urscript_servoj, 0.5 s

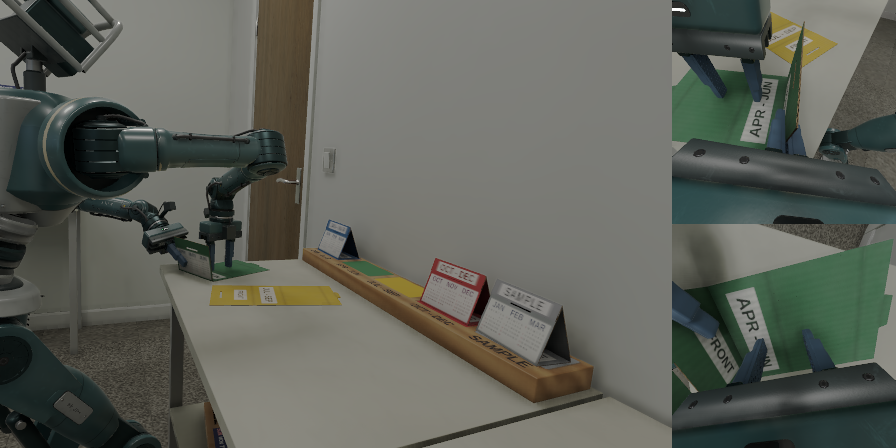R joints 94 25 -112 98 -89 69 -17, 445 -81 23, 0 0 -100, 100 -2 0, 50. L joints 52 42 -81 115 -98 31 -41, 368 -31 33, 7 -85 -53, -98 3 -17, 1. Torso joints 347. Base. Camera -370 -1051 340, 80 58 -15, 59 -80 7
servoj([1.6448, 0.4336, -1.9568, 1.7072, -1.5515, 1.2082, -0.2928]) # right
rq_move(140) # right
servoj([0.8989, 0.7367, -1.4072, 1.9993, -1.7149, 0.5410, -0.7084]) # left
rq_move(253) # left
set_torso([0.347])
set_base([0.000, 0.000, 0.0000])

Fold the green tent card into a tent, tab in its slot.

servoj([1.6444, 0.4522, -1.9514, 1.6698, -1.5398, 1.2146, -0.1496]) # right
servoj([0.9496, 0.6568, -1.3485, 1.7910, -1.2806, 0.8181, -1.0740]) # left
rq_move(255) # left
